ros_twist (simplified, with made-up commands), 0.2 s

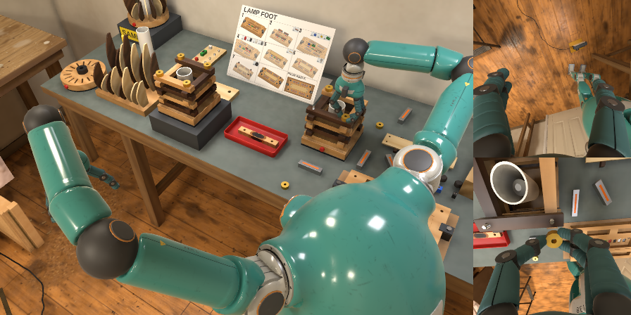R 393 -355 205, -1 0 -100, -92 -39 1, 15, tips 0 -16 145, 12 16 146, -12 17 146. L 401 457 358, 0 -1 -100, 0 -100 1, 126, tips 0 75 145, 12 -74 147, -12 -74 147. Base. Camera -316 449 1112, 60 -34 -73, -53 -84 -5

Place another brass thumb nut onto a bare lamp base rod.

right_twist: {linear: {x: 0.009, y: -0.016, z: -0.006}, angular: {x: 0.00, y: 0.00, z: 0.00}}
right_gripper: {position: 0.000}
right_thumb: {thumb_x: 0.000, thumb_y: 0.000, thumb_z: 0.000}
right_index: {index_x: 0.000, index_y: 0.000, index_z: 0.000}
right_middle: {middle_x: 0.000, middle_y: 0.000, middle_z: 0.000}
left_twist: {linear: {x: 0.000, y: 0.000, z: 0.000}, angular: {x: 0.00, y: 0.00, z: 0.00}}
left_gripper: {position: 0.126}
left_thumb: {thumb_x: 0.000, thumb_y: 0.000, thumb_z: 0.000}
left_index: {index_x: 0.000, index_y: 0.000, index_z: 0.000}
left_middle: {middle_x: 0.000, middle_y: 0.000, middle_z: 0.000}
cmd_vel: {linear: {x: 0.000, y: 0.000}, angular: {z: 0.00}}
